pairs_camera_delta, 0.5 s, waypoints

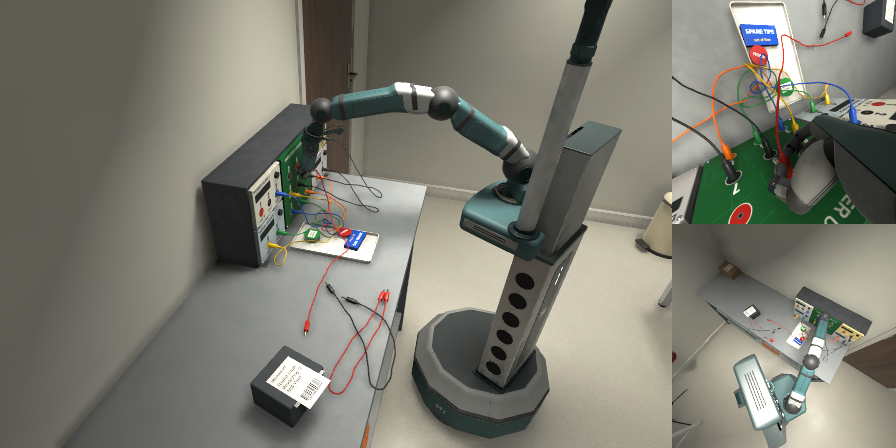R -116 -190 1424, -34 21 92, -16 95 -28, 0, tips 19 36 105, 20 56 107, 7 45 63. Base. Camera 857, 0 -81 -58

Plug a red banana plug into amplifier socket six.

position x=-1 y=+0 z=+1 rotation rx=-0.1 ry=+0.1 rz=+0.0 grip=+7 thumb thumb_x=+0 thumb_y=-6 thumb_z=+1 index index_x=-1 index_y=+5 index_z=+0 middle middle_x=+0 middle_y=+0 middle_z=+0 | base forward=+0 left=+0 turn_left=+0.0
